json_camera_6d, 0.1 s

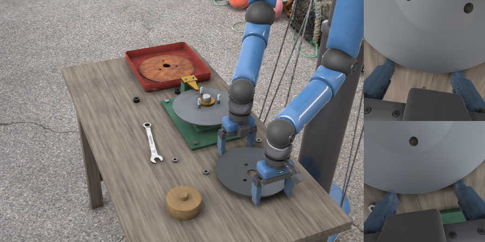R 177 88 1550, -1 80 60, -93 21 -29, 94. L 261 215 1371, 1 82 57, 93 -21 29, 94. Base. Camera 994, 1 -81 -58
{"right": {"position": [0.177, 0.088, 1.550], "rotation": [0.361, 0.566, -0.742, -0.933, 0.208, -0.295], "gripper": 0.094}, "left": {"position": [0.261, 0.215, 1.371], "rotation": [-0.357, -0.525, 0.772, 0.934, -0.211, 0.288], "gripper": 0.094}, "base": [0.000, 0.000, 0.000]}

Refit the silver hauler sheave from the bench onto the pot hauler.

{"right": {"position": [0.181, 0.078, 1.530], "rotation": [0.370, 0.541, -0.755, -0.929, 0.213, -0.302], "gripper": 0.094}, "left": {"position": [0.259, 0.195, 1.370], "rotation": [-0.364, -0.551, 0.751, 0.931, -0.216, 0.294], "gripper": 0.094}, "base": [0.000, 0.000, 0.000]}
